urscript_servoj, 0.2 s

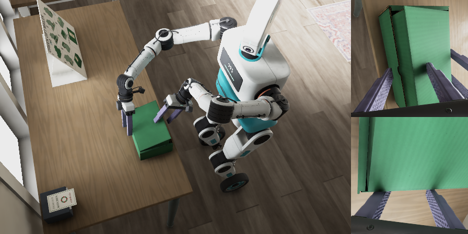R joints 81 16 -90 53 101 -62 30, 634 -30 53, 14 43 -89, -7 91 42, 71. L joints 116 6 -122 114 70 -64 25, 462 7 103, 52 1 -85, 85 1 52, 70. Torso joints 341. Base. Camera 777 805 1514, -23 -48 -85, -94 35 6
servoj([1.4202, 0.2720, -1.5632, 0.9226, 1.7656, -1.0857, 0.5242]) # right
rq_move(115) # right
servoj([2.0202, 0.0978, -2.1216, 1.9879, 1.2257, -1.1189, 0.4362]) # left
rq_move(116) # left
set_torso([0.341])
set_base([0.000, 0.000, 0.0000])

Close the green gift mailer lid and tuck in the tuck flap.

servoj([1.9880, 0.1139, -2.1249, 1.9209, 1.3370, -1.0633, 0.3148]) # left
set_base([0.000, 0.000, -0.0002])
